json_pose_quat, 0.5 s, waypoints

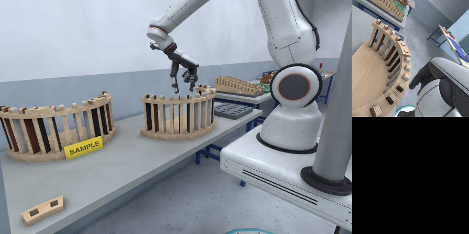R 552 -60 250, -1 0 -100, -28 -96 1, 40, tips 21 24 177, 21 109 178, 9 62 105, -14 58 93, -31 56 84. Base. Camera -71 610 402, 68 -66 -31, -70 -71 -2
{"arm": {"position": [0.552, -0.060, 0.250], "rotation": [0.002, 0.990, -0.144, -0.006], "gripper": 0.040, "thumb": [0.021, 0.024, 0.177], "index": [0.021, 0.109, 0.178], "middle": [0.009, 0.062, 0.105], "ring": [-0.014, 0.058, 0.093], "little": [-0.031, 0.056, 0.084]}, "base": [0.000, 0.000, 0.000]}

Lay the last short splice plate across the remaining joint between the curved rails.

{"arm": {"position": [0.541, 0.128, 0.198], "rotation": [-0.002, 0.993, 0.117, -0.005], "ring": [-0.014, 0.057, 0.093], "little": [-0.030, 0.056, 0.084]}}
